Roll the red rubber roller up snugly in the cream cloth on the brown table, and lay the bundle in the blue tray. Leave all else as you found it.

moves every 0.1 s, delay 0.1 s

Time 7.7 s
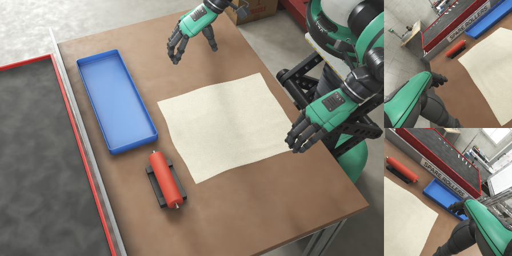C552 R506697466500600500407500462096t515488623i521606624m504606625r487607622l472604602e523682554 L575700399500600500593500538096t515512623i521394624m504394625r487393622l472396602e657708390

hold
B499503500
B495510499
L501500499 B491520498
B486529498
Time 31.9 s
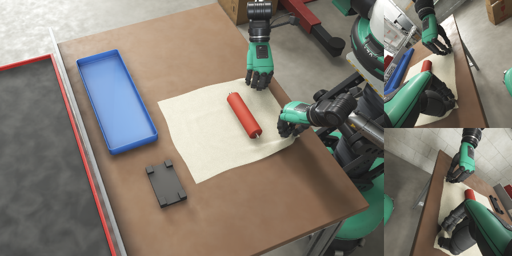C552 R558736473500600499505499400018t515518624i521550626m504552625r488547622l472549609e572701578 L576736430498600501564502423000t515462625i521448626m504450626r488453622l473451609e657700358

Rt501520497i499495498m501494498 Lt502486495i499509497m501507498
Rt502525495i499493497m501492498 Lt502481492i499512495m501508497
Rt502519495i499492497m501493498
hold
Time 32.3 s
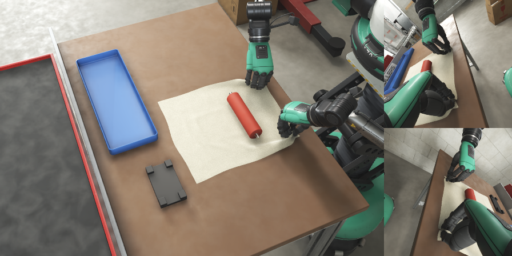C552 R558736473500600499505499400000t515532623i521546624m504547624r488547622l472549609e572701578 L576736430499600501564501423000t515462625i522449626m504452626r488453622l473451609e657700358

Rt501514496i499492496
hold
Rt502515496
hold
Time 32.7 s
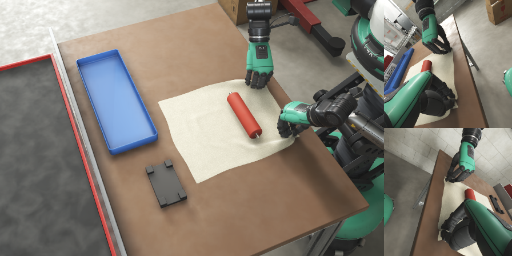C552 R558736473500600499505499400000t515532623i520545624m505546624r488547622l472549609e572701578 L576736430498600501564502423000t515461625i523449626m504452626r488453622l473451609e657700358

hold
Ri499491496
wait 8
R503497501 L503498500
R507492503 L506492502
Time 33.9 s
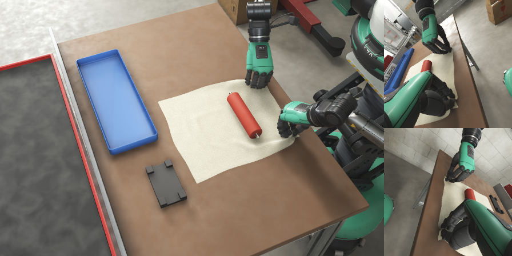C552 R557736473500600498505498400000t515534623i522547624m505546624r488547622l472549609e572701578 L576736430498600501564502423000t515461625i523449626m504452626r488453622l473451609e657700358

R513491505 L512492505
R519495508 L519495508
R522499509 L523499509
R521499509 L522499508
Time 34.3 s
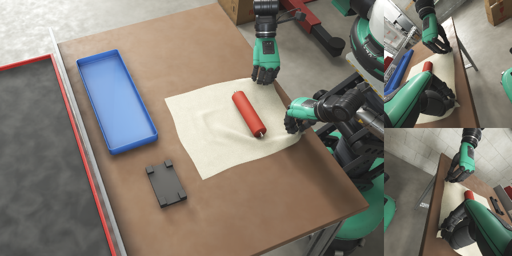C552 R563734476500600498505498400000t515534623i522547624m505546625r488547622l472549609e574699581 L582734432499600501564501423000t515461624i523449626m504452626r488453622l473451609e659698358

R515495506 L515495506
R508489503 L508489503
R499484500 L499484500
R493482498 L494482498
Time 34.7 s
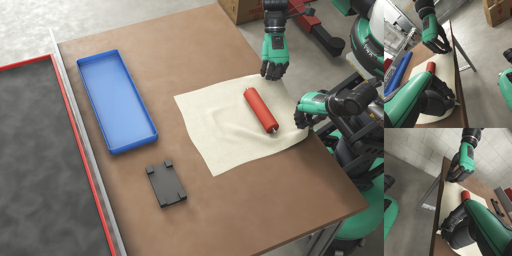C552 R569731478500600498505498400000t515534623i522547624m505546625r488547622l472549609e577697584 L588731434499600501564501423000t515461624i523449626m504452626r488453622l473451609e663696357

R493488497 L494487498
R497495499
hold
hold
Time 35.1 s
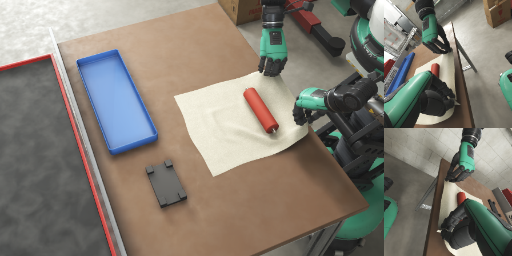C552 R567726477500600498505498400000t515534623i522547624m505546625r488547622l472549609e575697582 L586727433499600501564501423000t515461624i523449626m504452626r488453622l473451609e661696357

hold
hold
L500501500
L500501500
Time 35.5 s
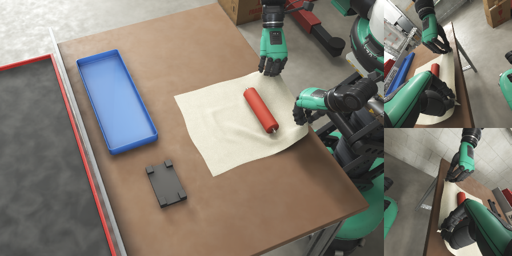C552 R567726477500600498505498400000t515534623i522547624m505546625r488547622l472549609e575696582 L586727433499600501564501423000t515461624i523449626m504452626r488453622l473451609e661696357

hold
hold
R488496495e493499493 L488496495
R476493490 L475492490e482501502
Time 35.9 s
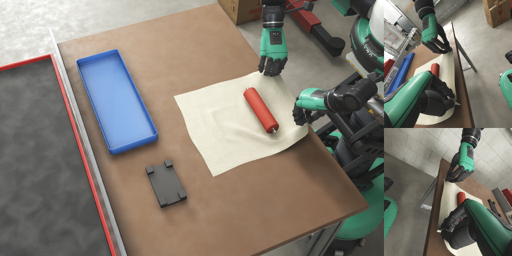C552 R566726477500600499505499400000t515534623i522547624m505546625r488547622l472549609e575696582 L585727433499600501564501423000t515461624i523449626m504452626r488453622l473451609e661696357

R468492486 L466492486e477501503
R466494486 L465494485e477502505
R465497486 L465496485e477504506
R465498486 L465498485500500500500e477503506
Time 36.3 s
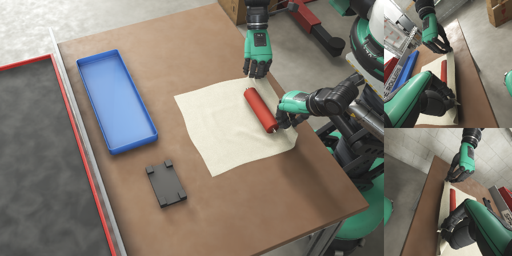C552 R553723472501600498505498400000t515534623i522547624m505546625r488547622l472549609e569698575 L572724428499600501564501423000t515461624i523449626m504452626r488453622l473451609e652697359

R466502486 L466502486
R468505487 L468505487
R476510491 L475510490
R486515494 L484515493
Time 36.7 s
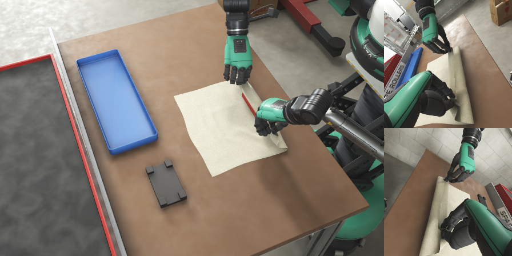C552 R539725466501600499505498400000t515534623i522547624m505546625r488547622l472549609e564700567 L558725422500600501564501423000t515461624i523449626m504452626r488453622l473451609e643698361

R493518497 L492518496
R496517498 L496517498t502482493i497511496
R498511499t501509497i499497498m499501499r499504500l499504500 L498511499t501488496i498506498m500501498r500495500l499496501
R500507501501500500500t500502500i500509501m499511501r499513501l499511500 L500507500t501500499i499493501m500491499r500488500l499490501
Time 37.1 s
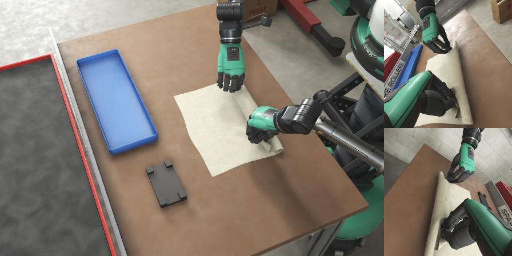C552 R536730465500600498505498400000t515534623i522547624m505546625r488547622l472549609e563702564 L554731421499600501564501423000t515461624i522449626m504452626r488453622l473451609e641701363

Rt500496501i500515502m499515501r500516500l499519501 Lt501509500i499489500m500485500r500484500l500485500
Rt500493502i499516501m500512500l500513500 Lt501510500i499486499m501486500l500488500
Rt500494501i500515501m500509500r501507499l501506499 Lt500510500i500487499r500493500l501495499
R502500499i500517501l501502499 Lt500504500i500482500r500497500l500496499
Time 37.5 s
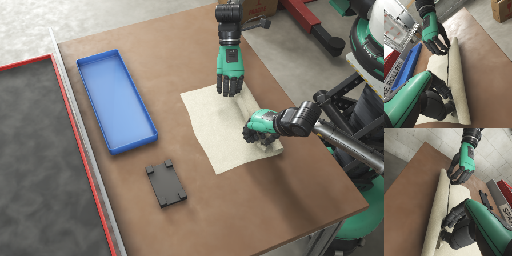C552 R536732465500600499505499400013t515530624i521558625m504560625r488563622l471565610e563703564 L554733420499600501564501423013t515469624i521443624m504438625r488437622l472437610e641701363

Ri500506500r500501500 Li500492500m500499500
Ri500499500 Ll500497500
Ri500496500 Lt500498500i500495500r500501500l500500501
Lt500494499i501500500m500501499r500503500l500502500
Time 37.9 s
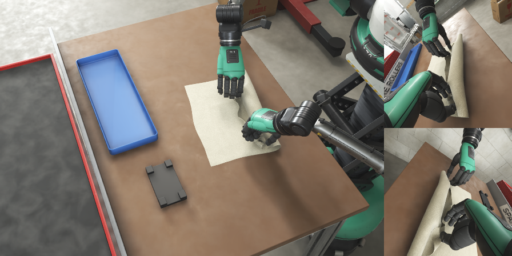C552 R536732465500600499505499400022t515529624i521568625m504564625r488565622l472567609e563703564 L554733421499600501564501423022t515471624i521432624m504436625r487435622l472434609e641701363

Lt500493498i500502500m500502499
L500500500t500493498
Li500502500
R500494500t500498500i500503500m500503500r500503500l500503500 L500494500
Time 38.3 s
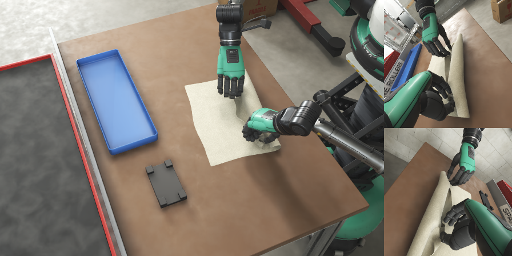C552 R536732465500600499505499400020t515529624i521565625m504564625r488565622l472567609e563703564 L554733421499600501564501423013t515464622i521433624m504437624r488438622l473436609e641701363

R500481500 L500481500t500503501m500498500r500497500l500498500
R499469501500502500500t500495500i500505500m500505500r500505500l500505500 L501470501500499501500t500511502i500497501m500494501r500493500l500493500
R495463505500505500500t500495500i500505500m500505500r500505500l500505500 L502465503500497502500t500513502m500493501r500492500l500492500
R490467510499509501500 L504470507501493503500i500497501m500494501r500494500e502487497
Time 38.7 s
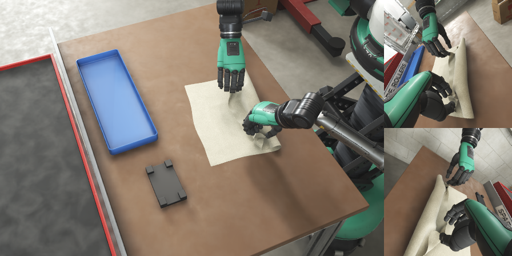C552 R536723465500600499503499400028t515525624i521569625m504568625r488569622l472571609e562701564 L554724421498600501565502424021t515469624i521432625m504434625r487434622l473431609e640699363

R484480516498513501500t500495500i500505500m500505500r500505500l500505500 L505481512502488505500t500505500
R480491519498516501500 L506493516502484506500
R478496521498518500500t500494500i500505500m500506500r500506500l500506500 L507499517502483507500
R478496520498519501500t500496500m500503500r500503500l500503500 L507500517502483507500
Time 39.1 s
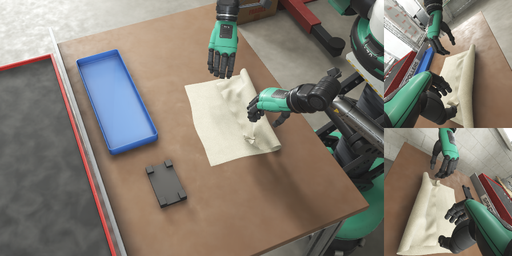C552 R529716472499600496484496401039t515520624i521574625m504574625r488574622l472577609e564697568 L556718426491600502577508437031t515476624i521430626m504430626r487429622l473428609e642696361

R478496520498519501500t500494500i500505500m500506500r500506500l500505500 L508500517502483508500
R478496520498518501500t500496500m500503500r500503500 L508500518502483508500
R478496521498518501500t500494500i500506500m500506500r500506500l501504500e509492515 L507500518502483507500
R479496520498518501500t500497500i500503500m500503500r500503500l500503500 L507500518502483507500
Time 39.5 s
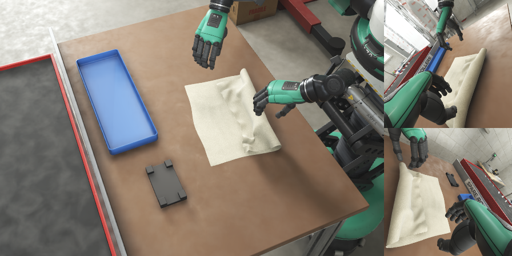C552 R521714479497600494461493408049t515515624i521579625m504579625r488580622l472582609e568695574 L558718432481598502587518455031t515476624i521430626m504429626r487429622l473428609e645697360

R479496520498518501500t500494500i500506500m500506500r500506500l501504500 L507500518502483507500
R479496518498518501500t500497500i500503500m500503500r500503500l500504500 L507500517502483507500
R481497516498519502500t500495500i500505500m500505500r500505500l501502500 L505500517502483507500
R483498513499519501500l500503500 L503500516502483508500e475508514
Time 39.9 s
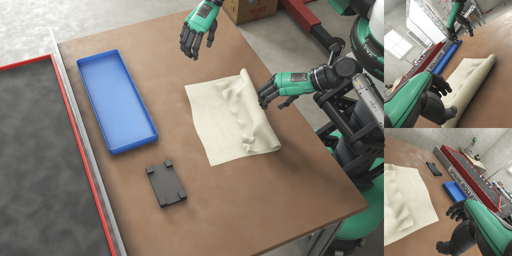C552 R512713488494600492439490421061t515509624i521585625m504585625r488585622l473587609e571693579 L561718439471596499593528478031t515476624i521430626m504429626r487429622l473428609e641700363

R485498510499518501500t500496500i500504500m500504500r500504500l500502500 L499500515502483508500
R487498506500518501500i500502500 L499500515502483507500
R490499503500518501500l500502499 L502501516502482507500
R491499501500518500500 L507501518502483507500
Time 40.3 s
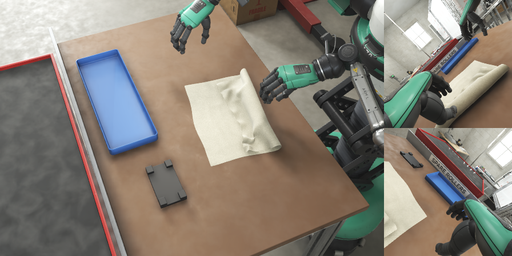C552 R505712492490599493419488443069t515505624i521589625m504589625r487590622l473590609e571692579 L561717446461592493592540505031t515476624i521430626m504429626r487429622l473428609e629704370

R491499501500519500500 L513500520501484507500
R493499501500516500500 L515500517501487505500
Rl499503499 L509500510
R499500500501502501500 L503501503500498500500
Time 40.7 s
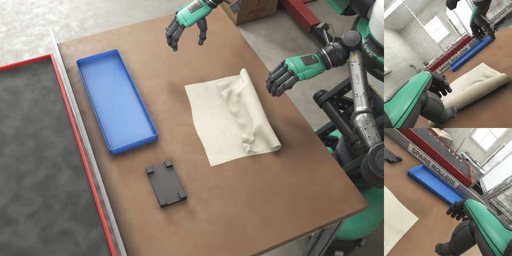C552 R501712493489599495407488464069t515505624i521589625m504590625r487590622l473588609e568693576 L566717453455588487585547525031t515476624i521430626m504429626r487429622l473428609e617709382

hold
hold
Lt503499501i500496500
Lt525487499i501478500m500489503r500496501l500499500
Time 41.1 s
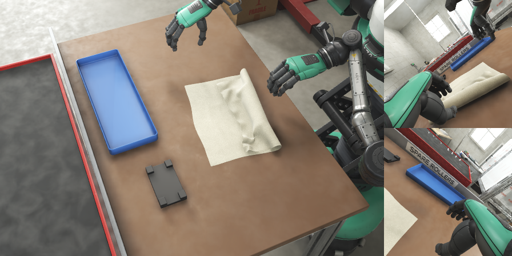C552 R501712493488599496407488464069t515505624i521589625m504590625r487590622l473589609e568693575 L566718453455588487585547525031t515476624i521430626m504429626r487429622l473428609e616709383

Lt546467487i503455492m499462502r499477502l497491500
Lt547449470i505439476m500440493r497457497l493476496
Lt523440457i504456478m500435477r496444484l489460484
Lt494449461i502477484m501456475r497456480l491462479
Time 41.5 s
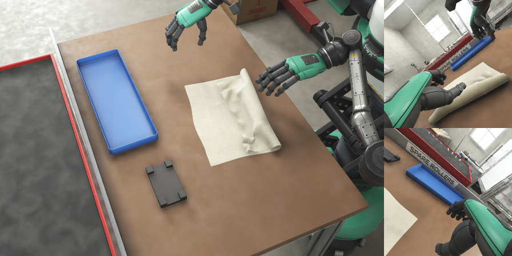C552 R501712493488599496407488464070t515505624i521589625m504590625r487590622l473589609e568693575 L566718453455588487585547525044t561447613i524385618m504392628r486406624l470417609e616709383

Lt486469475i501491492r498475484l495478485
Lt490488491i501493493r499490492l499492493
Lt495496498m500497497r499492492l499497496
L500506500500501500500e502498497
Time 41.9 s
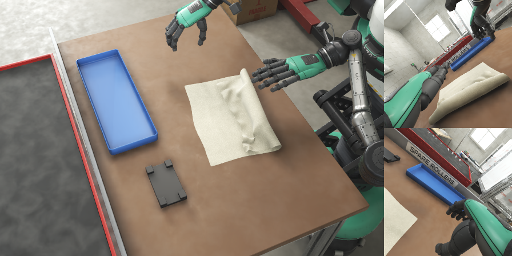C552 R501712493488599496407488464070t515505624i521589625m504590625r487590622l473589609e568693575 L566718453455588487585547525029t558397574i527358599m504348604r483361603l461380589e616709383

L500520501500503500500t498500501l499498497e508503493
L500536503500505500500t499500501m500500499r500498498e515509490
L501549504500507500500m500501500l500499499e520514489
L501551504500508500500e521514489
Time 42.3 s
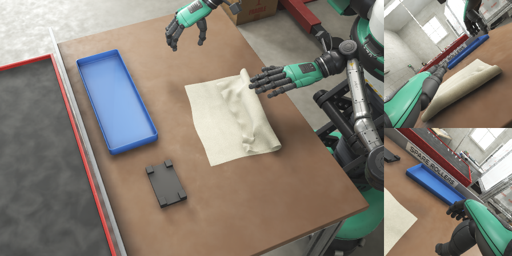C552 R501712493488599496407488464070t515505624i521589625m504590625r487590622l473589609e568693575 L566728454454588489586547521029t556396575i527357597m504347602r482355597l460378586e619710381

L501545502500506500500t501500500e517513493
L495532499m500499500e511508496
L485520496t499500500e505502498
L474509493e500497498
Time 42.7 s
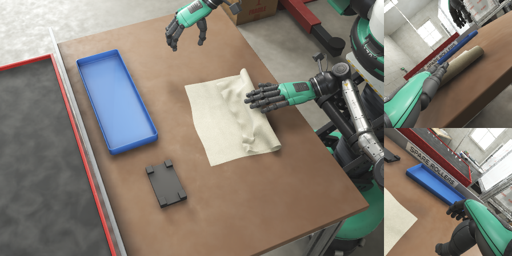C552 R501712493488599496407488464070t515505624i521589625m504590625r487590622l473589609e568693575 L564744455454588492587547515030t556396575i527357597m504346602r482355597l460377585e626715378

L465504490e497494498
L460501489e495492499
L457500487l500502502e493492500
L457499487t500501502e492493502
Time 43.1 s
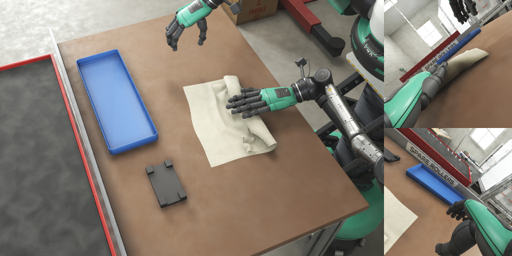C552 R501712493488599496407488464070t515505624i521589625m504590625r487590622l473589609e568693575 L550745451453588492587548515029t555395573i527357597m504346602r482355597l460377585e624713378

L457499488l500500499e491494504
L458498488t500501502l500499499e490493506
L458498488t500501502e489494507
L458499488e488495508
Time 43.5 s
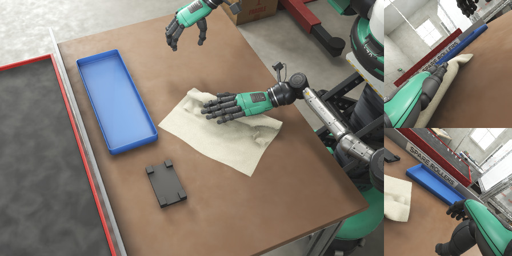C552 R501712493488599496407488464070t515505624i521589625m504590625r487590622l473589609e568693575 L532745446454588492587547515029t555396574i527357597m504346602r482355597l460377585e621710379

L458500489e487495510
L460500489e487495511
L464500490e488496511
L473500492
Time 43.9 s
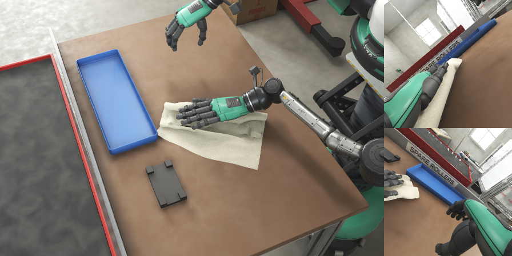C552 R501712493488599496407488464070t515505624i521589625m504590625r487590622l473589609e568693575 L515745442454589492587547515030t555396575i527357597m504346602r482355597l460377585e615708383

L486500496
hold
hold
Lt500500499
L500500500
